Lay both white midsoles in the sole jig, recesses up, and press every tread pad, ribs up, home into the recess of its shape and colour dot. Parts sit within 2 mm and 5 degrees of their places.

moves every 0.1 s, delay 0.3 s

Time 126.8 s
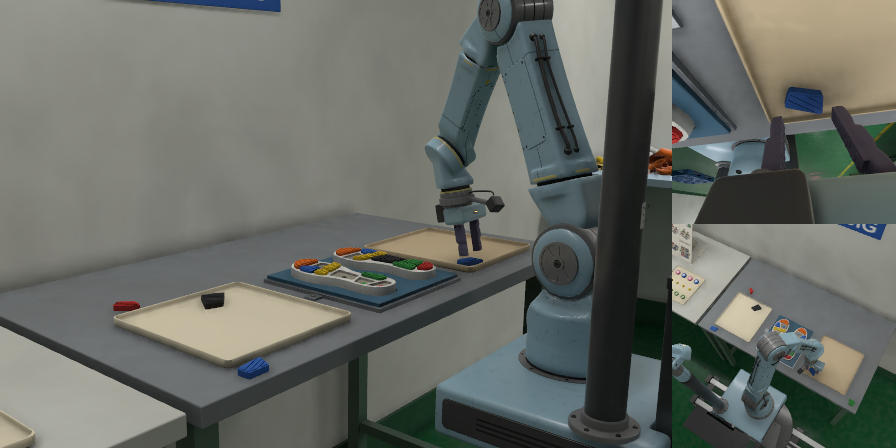C512 R566591600516598488560500580048e573478556

R501502501
hold
hold
hold
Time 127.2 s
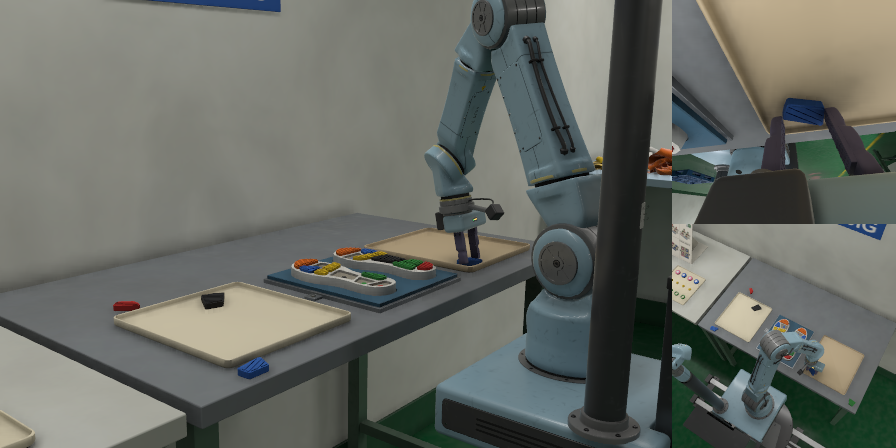C512 R566594601516598488560500580040e571479559

R500500500500500500490
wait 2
R497494499500504500500
R492487498500509500500
R481484495500519500500
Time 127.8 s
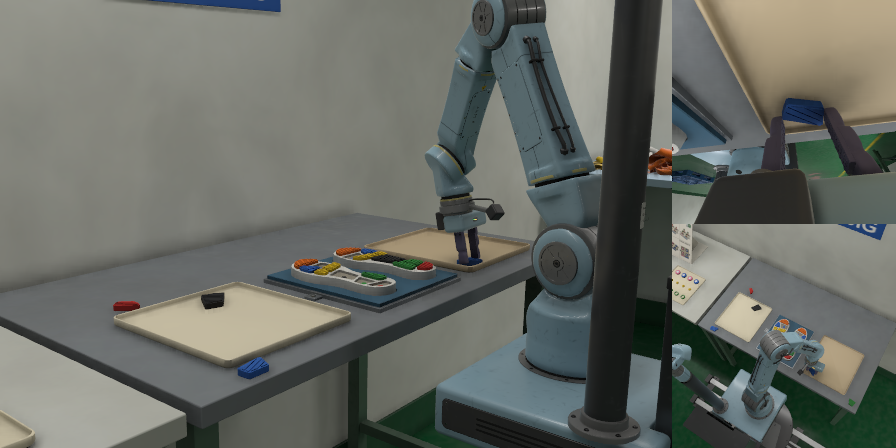C512 R566594601516598488560500580040e571479559

R470486492500530500500
R462488490500538500500
R458490490500543500500
R456492490500545500500
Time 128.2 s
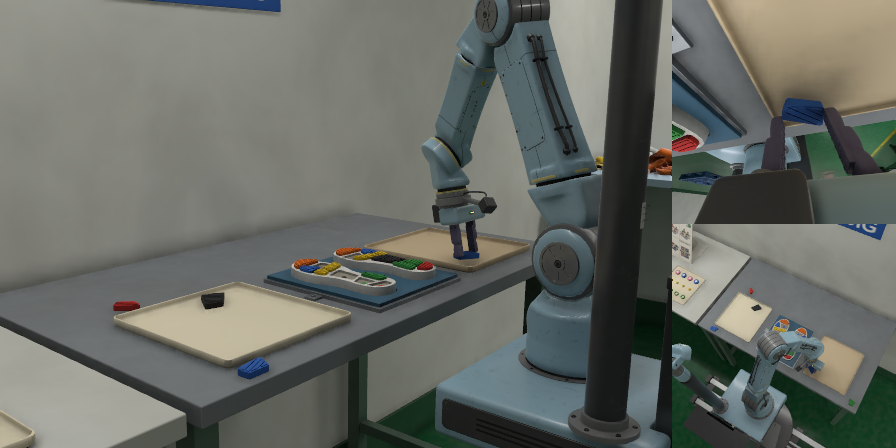C512 R562590600514598486572500570040e572478556

R457493489500545500500
R457493489500545501500
R456494490500545501500
R456495491500546500500e484502486
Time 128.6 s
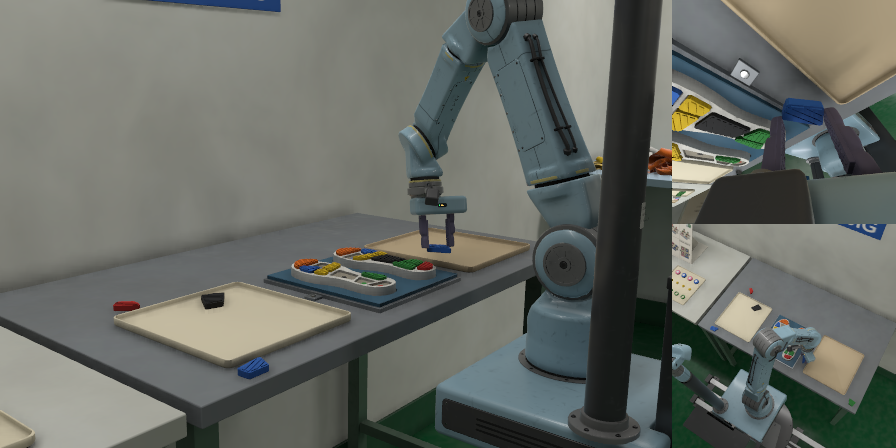C512 R542585595502598481600499507040e566478551

R457497491500545500500
R457497491500544501500
R460498492500543501500
R460499492501543500500
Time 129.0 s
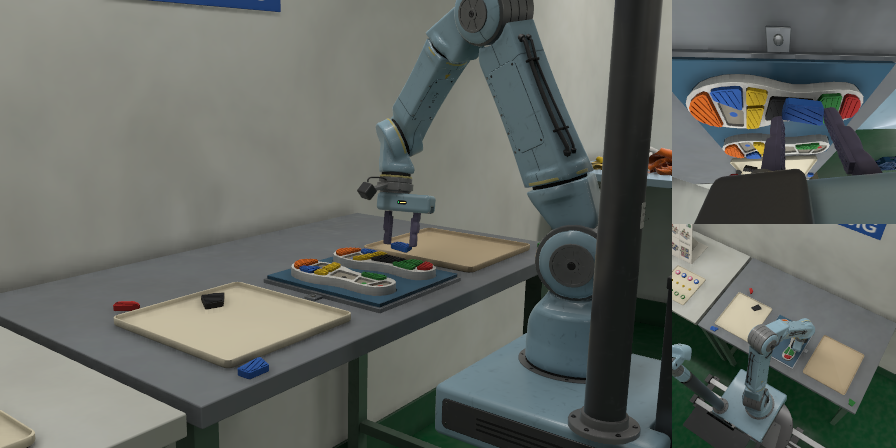C512 R525583591491598483586500449040e562479547

R461499493501541500500
R465501493501537501500
R471503494501532501500
R481506496500521500500
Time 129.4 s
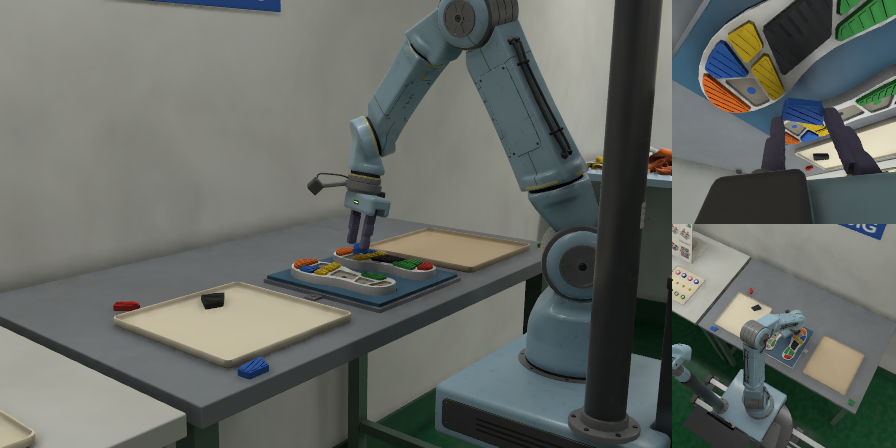C512 R507582587482598493537500407040e554480539

R491509499500510500500
R498507501500504500500
hold
hold
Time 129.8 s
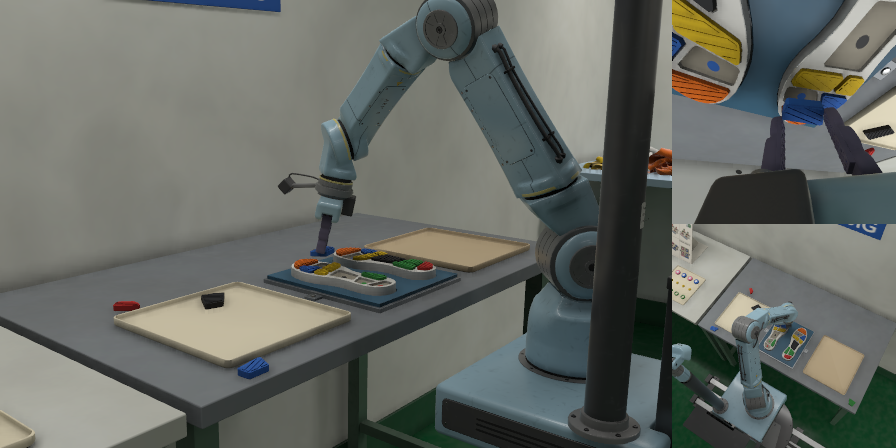C512 R495583584480598502491501400040e546484532

hold
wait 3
R500503499500500501500
R500507499
R500508500
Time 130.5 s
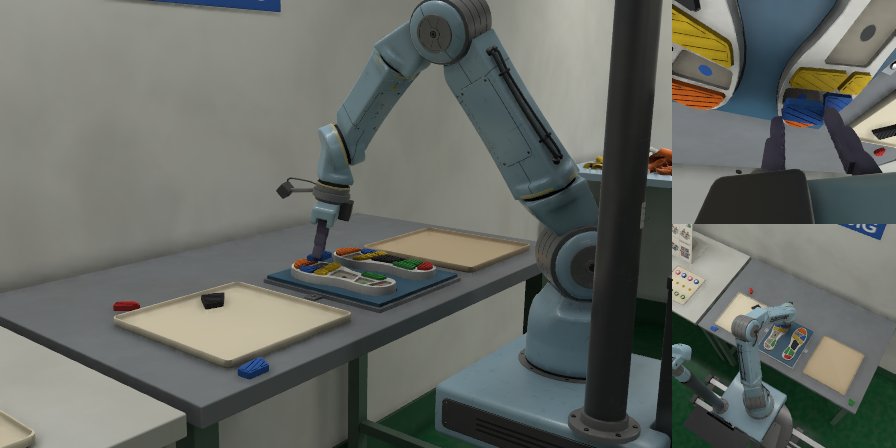C512 R494585585480598503488501401040e544485532

R500506500
R500504500
R500503500500500500515
R500502500500500500507
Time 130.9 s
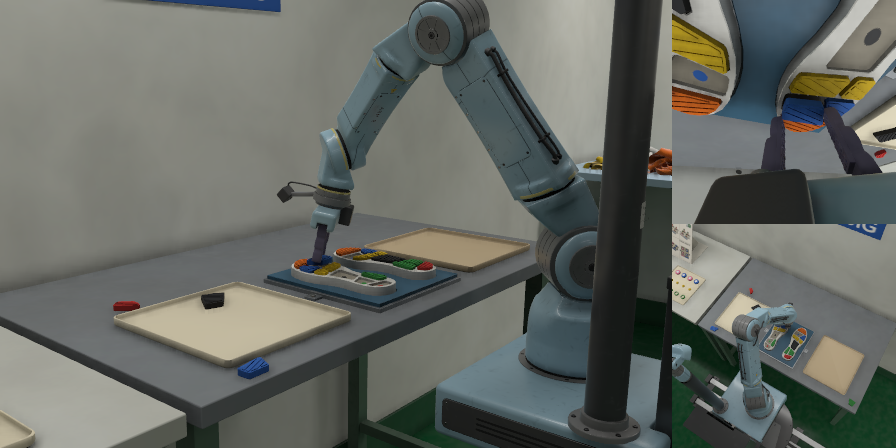C512 R494587584479598503488501401040e543485532

R500501500
hold
hold
hold
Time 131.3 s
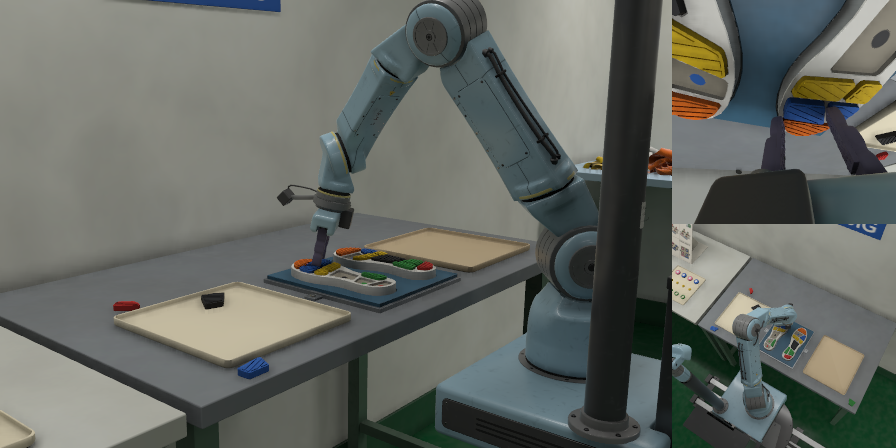C512 R494588585479598503488501401047e543486533

R500497501
R499494500500500500460
R498494492500500500460
R496497485500500500460
R496499485500500500465
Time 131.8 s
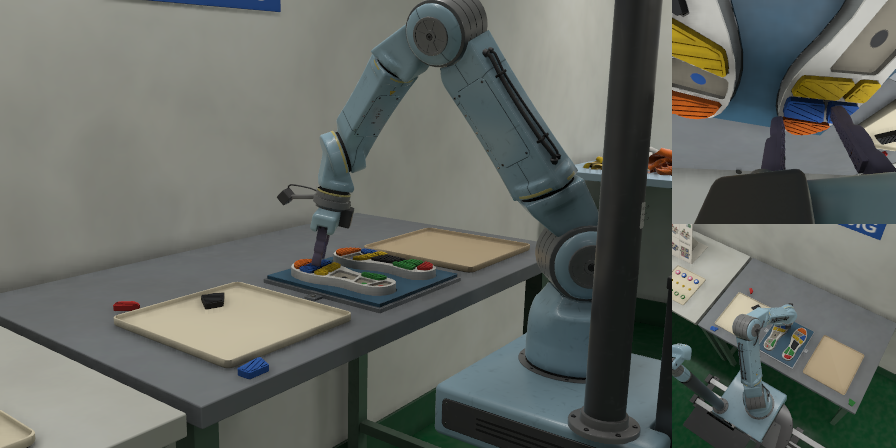C512 R494587585479598503488500401047e543486533

R497501491
R499503496
R500504499
R500504500
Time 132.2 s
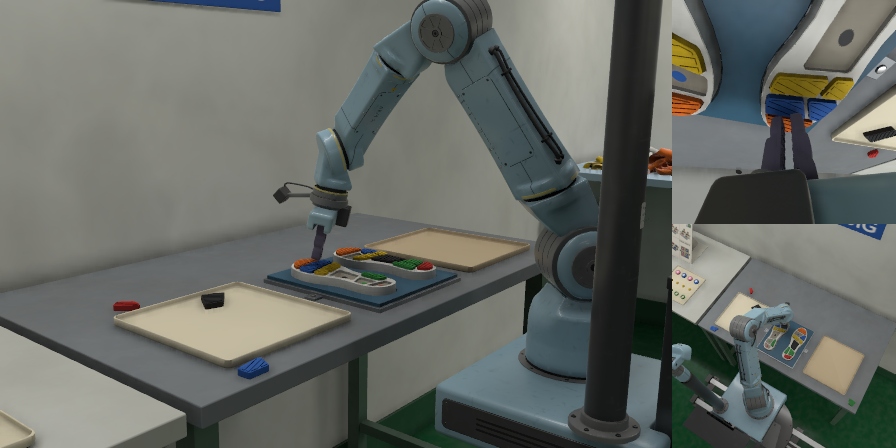C512 R492586579479598503488500401000e544485529

R500504500
R500505500
R500505500
hold
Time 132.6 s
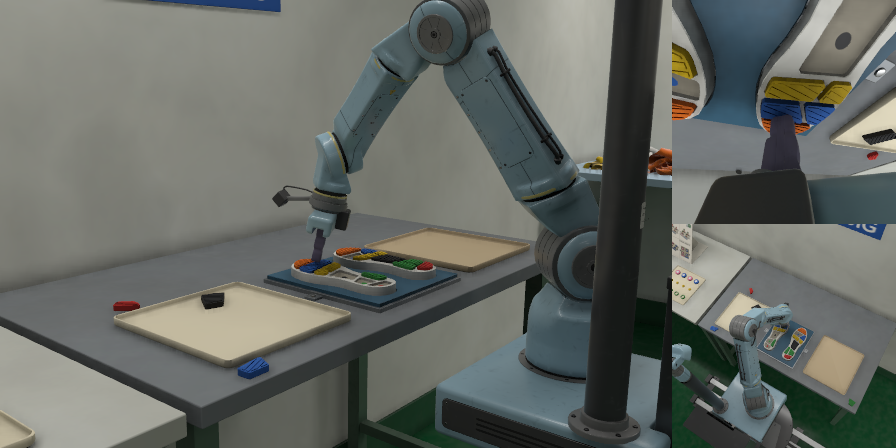C512 R492588579479598503488500401000e543485529

hold
R503496501500499500500
R508489504500496499500
R523487512500488499500
R539491521500479498540
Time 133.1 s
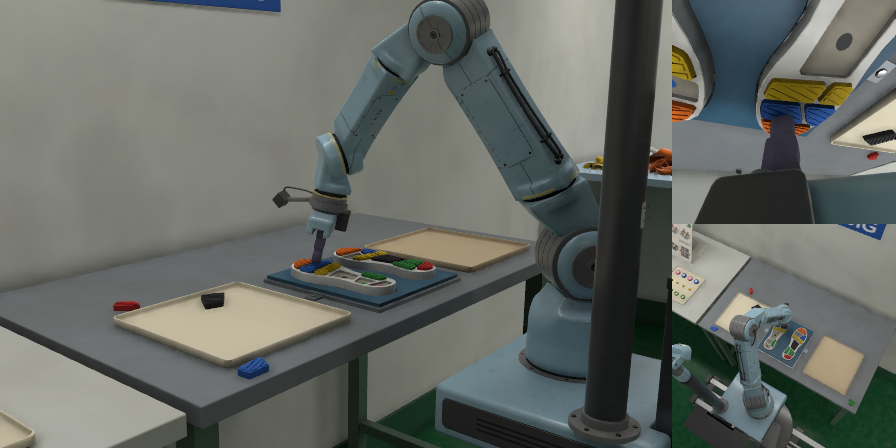C512 R493588579479598503489500401000e544485530

R551493528500473498540
R556496529500469497540
R558497530501468497533
R560498531501468497500
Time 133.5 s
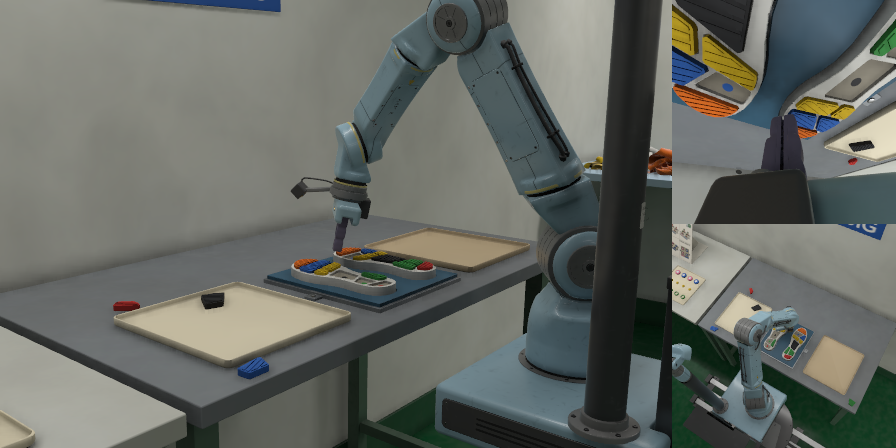C512 R505584585481598498511501401005e550482534

R560499532502468497500
R560500532502468497500
R559500532502468497500
R559501532502468497500
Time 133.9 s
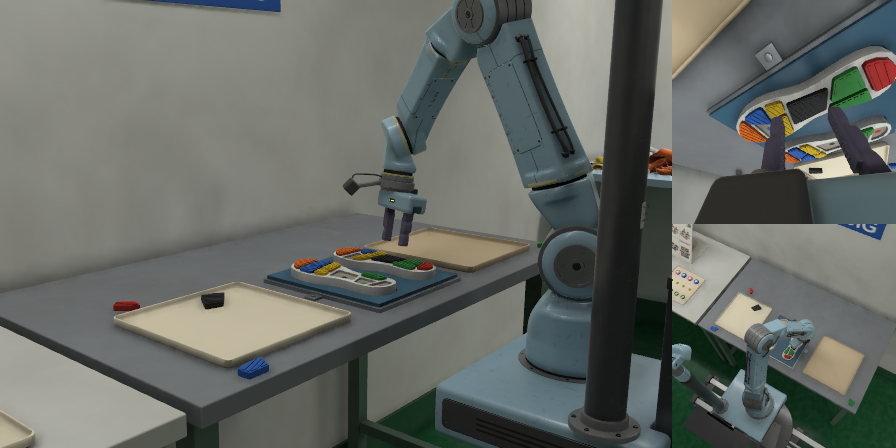C512 R530582598487599493555501417044e562478545

R559502533503468498500
R560501533503468499500
R559502533503468499500
R559503533503468499500
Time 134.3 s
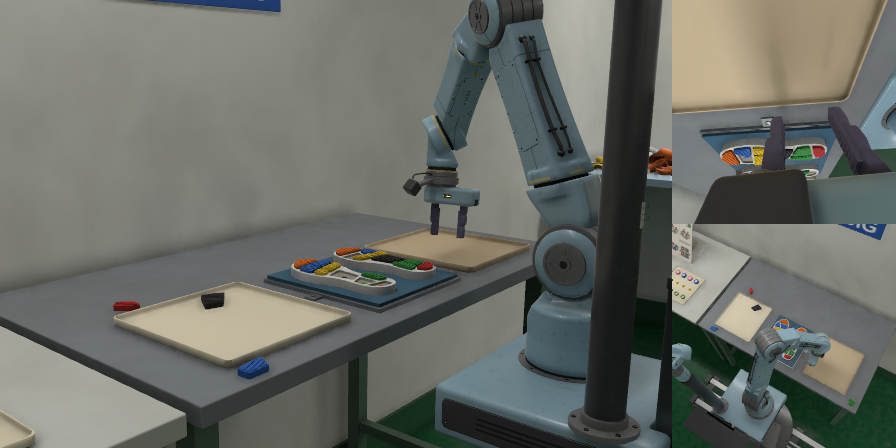C512 R556583612495600491588500452044e569478554

R559503533504468499500
R559504533504469499500
R557506533503469500500
R555507531503470500500
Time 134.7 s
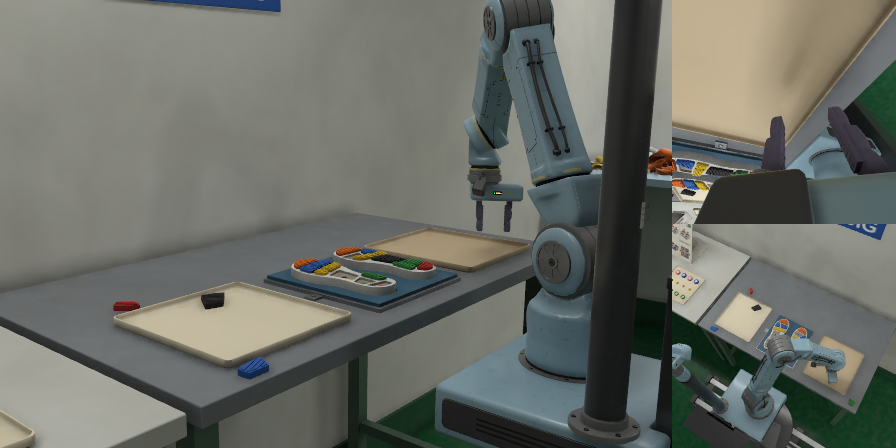C512 R582583626500600494600500499044e577480564

R548508527503474501500
R538510522503479501500
R524512514502487500500
R511511506501494500500
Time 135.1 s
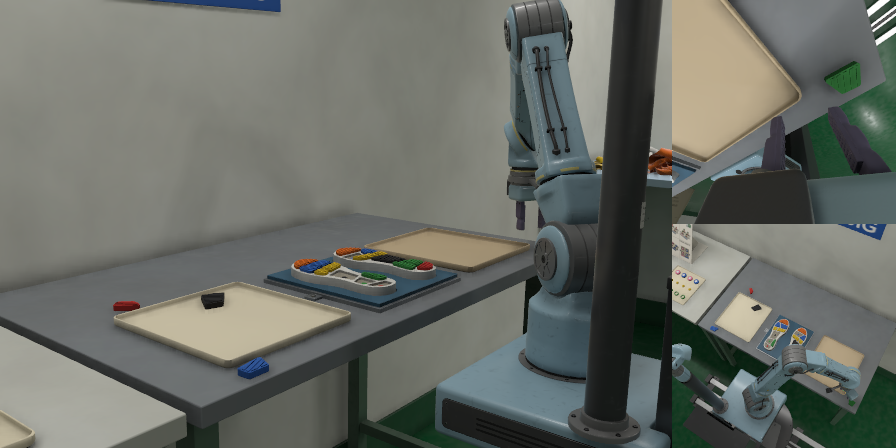C512 R606586639501600499591500542044e588484576

R503507503
R501503502
hold
hold
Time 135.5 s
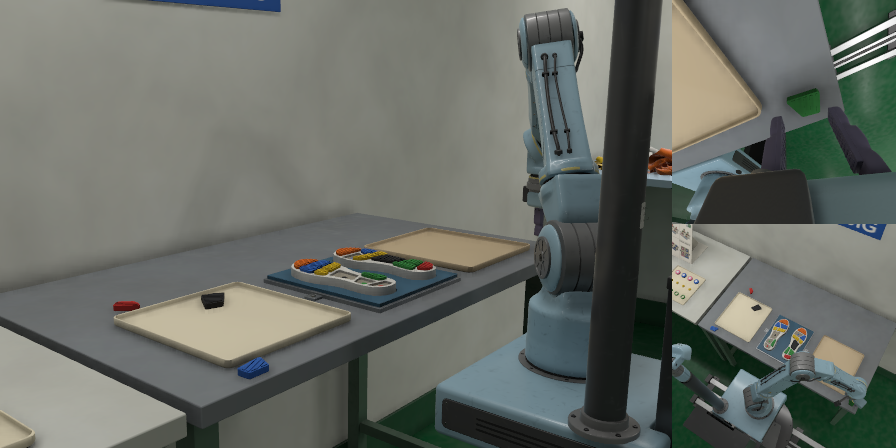C512 R615590644500600500582500557044e595488583

hold
R500507500
R500513500
R500513500
R501509500500500500484
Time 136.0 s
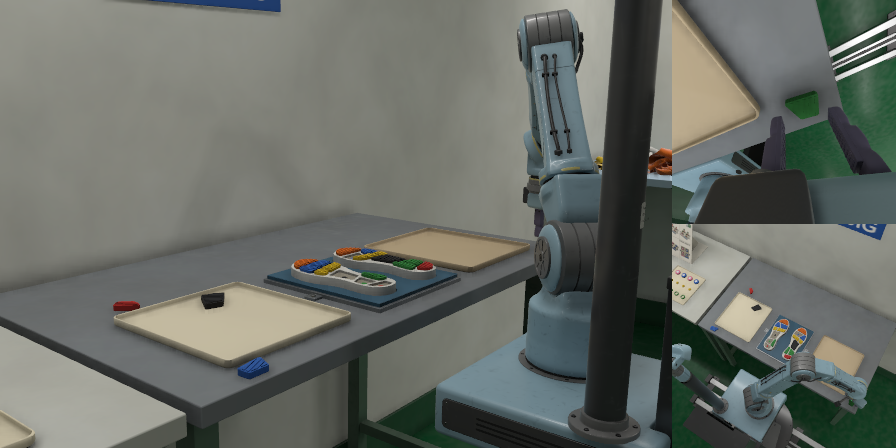C512 R615591644500600501582499557044e595489583

R501505501
R501502501
R501500501
hold
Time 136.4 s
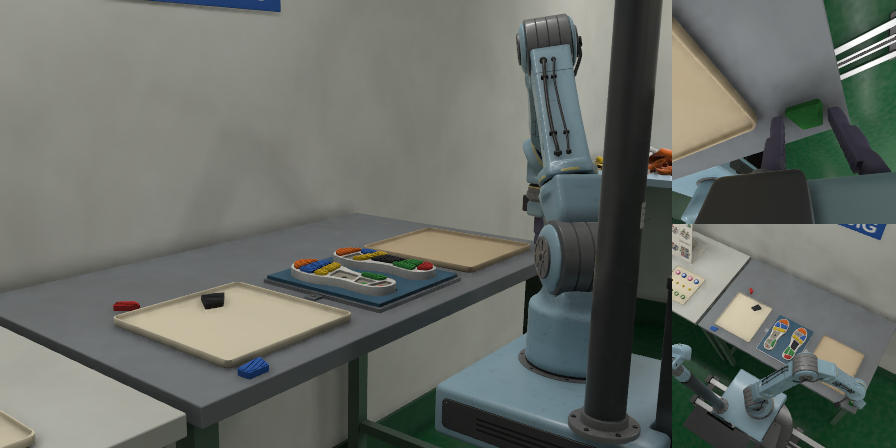C512 R615595644500600501582499557042e595490586

R500500500
R499500500500500500490
R499499500
R498492498500501500500
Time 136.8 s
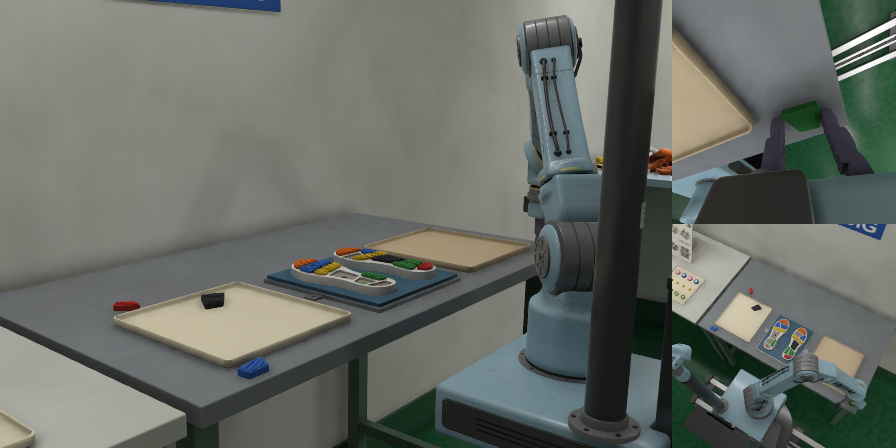C512 R616596645500600501582499557036e595491586

R494485495500503500500
R481483484500508500500
R467485473500513500500
R456486464500517500500
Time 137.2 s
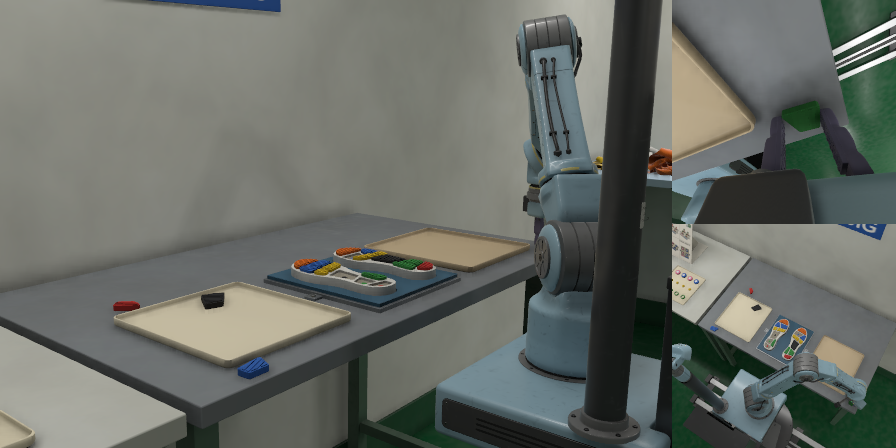C512 R615594644500600501583499556036e594489584

R452489460499520500500
R450491458499521500500
R450493458500521500500
R450494458500520500500
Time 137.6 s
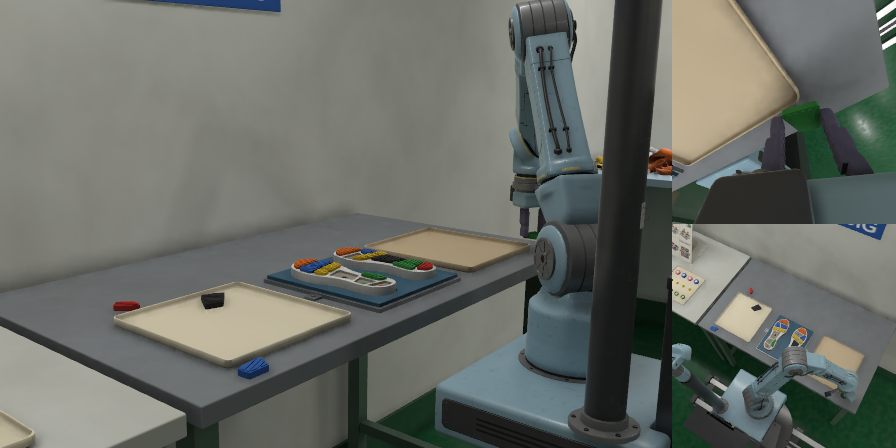C512 R602588634500600501591499541036e588483574

R450494458499520500500
R449495457499521500500
R449495458500521500500
R449496458500521500500
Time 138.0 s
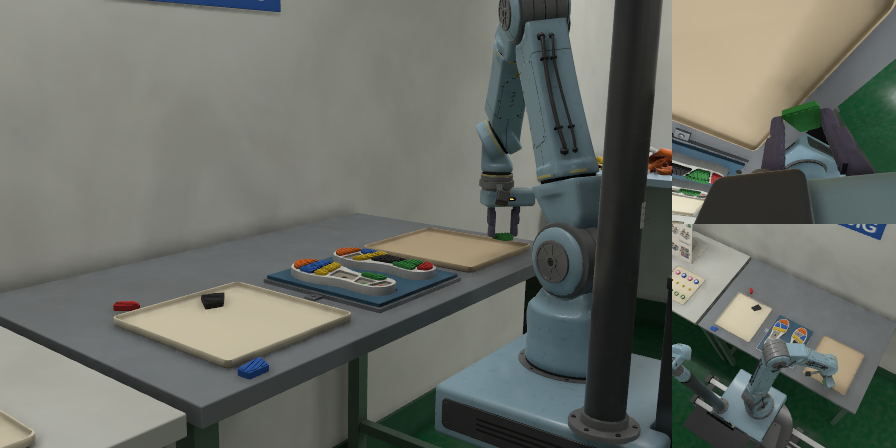C512 R581585616500600502599499511036e581477557

R449496458499521501500
R448497458499521501500
R449497458500521500500
R449499458500521500500
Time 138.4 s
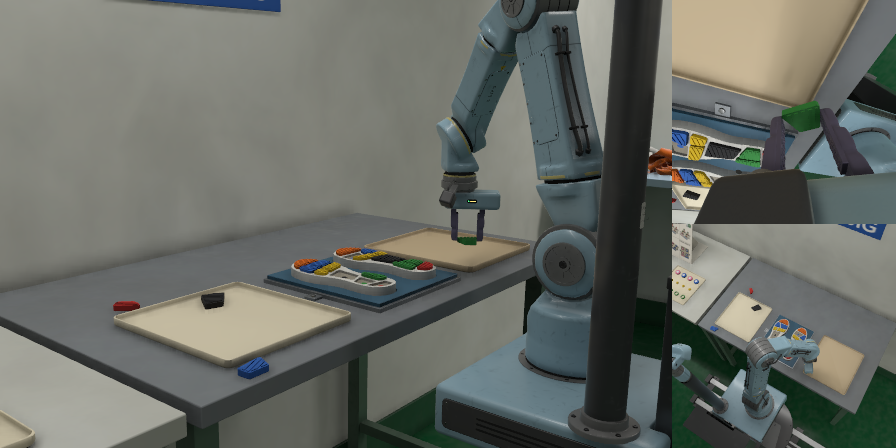C512 R559582598501600502598500479036e579473544

R449499458500521501500
R449500459500520501500
R451501460500519500500
R457503465499517500500e475506487
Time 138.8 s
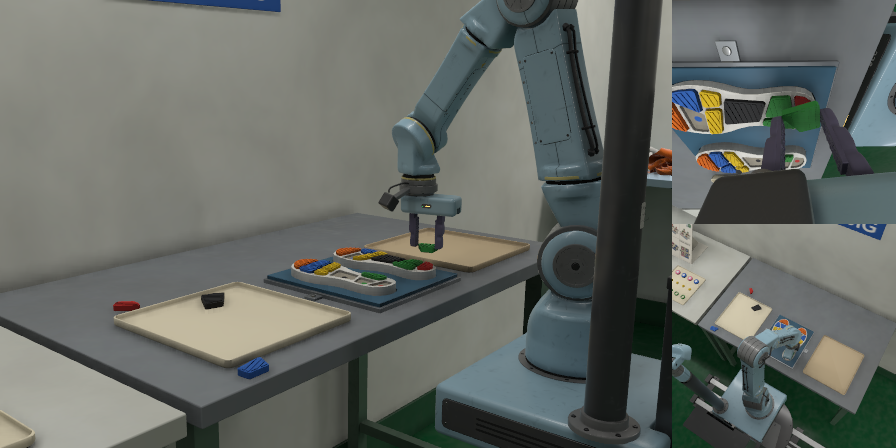C512 R534581577500600501584501446036e575473536

R465505472499514501500
R478507482500509501500
R490509493
R496507498
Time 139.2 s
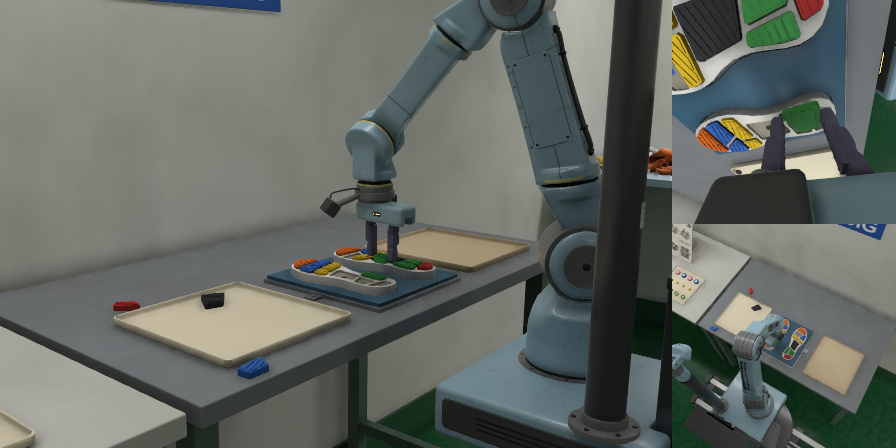C512 R517582563500600501569501427036e567475532

hold
hold
hold
hold
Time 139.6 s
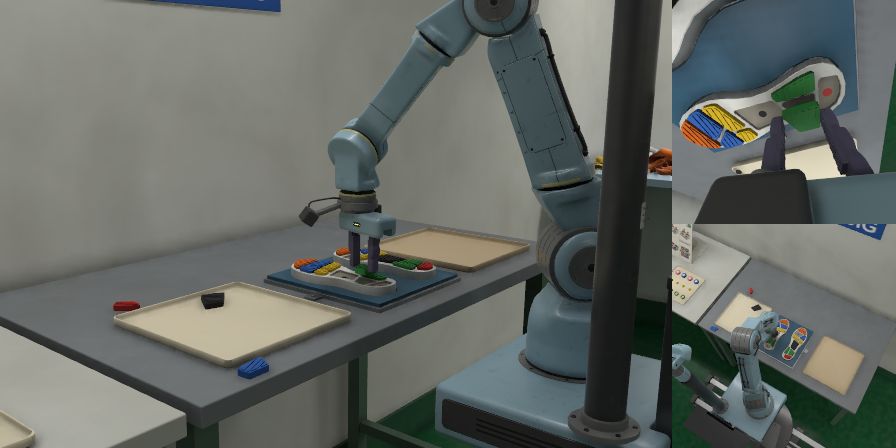C512 R510585558500600501563501422036e562477530

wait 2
R500504500
R500508499
R500508499
R500506500
R500505500
